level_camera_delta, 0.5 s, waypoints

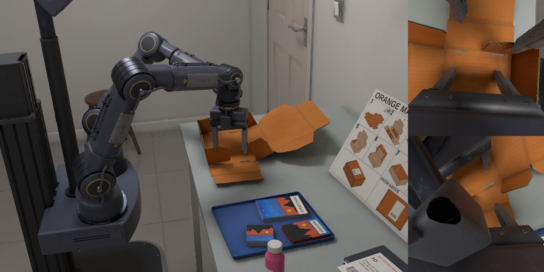R 44 656 1359, -1 100 0, 95 1 -30, 80. L 48 716 1429, 5 90 -44, -99 0 -11, 85. Base. Camera 733, -2 42 91, 100 6 0

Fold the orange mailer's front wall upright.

R510511500500502498501 L499512501502499500466 B500500500
